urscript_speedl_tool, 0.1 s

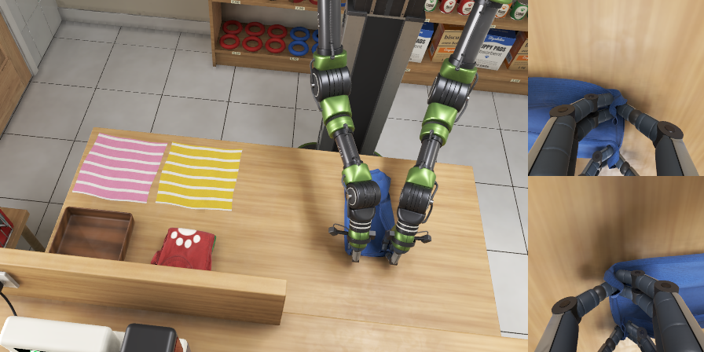R 324 1340 631, 9 100 5, 9 -6 99, 0, tips 0 -5 140, 12 8 143, -12 8 143. L 429 1339 626, -8 99 6, -10 5 -99, 4, tips 0 10 141, 12 -12 143, -12 -11 144. Base. Camera 1356, 3 83 56, 100 -4 0

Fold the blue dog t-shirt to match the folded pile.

speedl(in_tool([-0.001, 0.011, 0.005, 0.00, 0.00, 0.00]), a=5) # right
rq_move(255) # right
set_thumb([0.000, 0.010, 0.000]) # right
set_index([0.000, 0.000, 0.000]) # right
set_middle([0.000, -0.013, -0.005]) # right
speedl(in_tool([0.001, -0.008, 0.003, 0.00, 0.00, 0.00]), a=5) # left
rq_move(255) # left
set_thumb([0.000, 0.000, 0.000]) # left
set_index([0.000, 0.000, 0.000]) # left
set_middle([0.000, 0.000, 0.000]) # left
set_base([0.000, 0.000, 0.00])
